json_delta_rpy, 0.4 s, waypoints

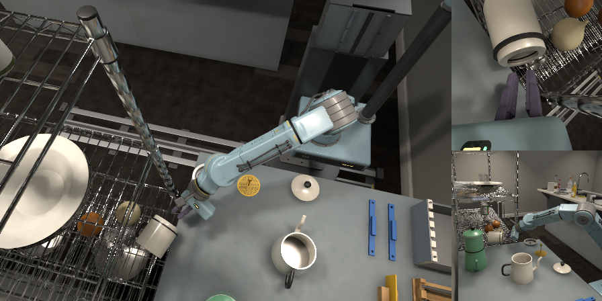R 608 -453 74, 57 -57 -60, -42 -82 38, 13. Camera 799 -265 918, -44 -10 -89, -23 97 0

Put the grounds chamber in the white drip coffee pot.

{"arm": {"position": {"x": 13.2, "y": -10.8, "z": -11.6}, "rotation": {"roll": -2.2, "pitch": 0.2, "yaw": 0.5}}}
